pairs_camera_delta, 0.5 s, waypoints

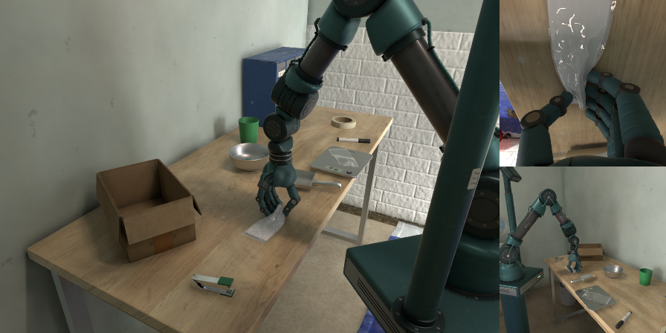R 81 116 1029, 0 90 44, -87 -22 44, 17, tips 0 -25 145, 35 13 147, 12 11 147, -12 11 147, -35 10 147. Camera 580, 0 -90 -44

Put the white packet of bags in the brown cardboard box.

position x=+0 y=+1 z=+0 rotation rx=+0.1 ry=+0.4 rz=+0.2 grip=-17 thumb thumb_x=+0 thumb_y=+9 thumb_z=+0 index index_x=+0 index_y=-11 index_z=+0 middle middle_x=+0 middle_y=-11 middle_z=+0 ring ring_x=+0 ring_y=-11 ring_z=+0 little little_x=+0 little_y=-10 little_z=+0
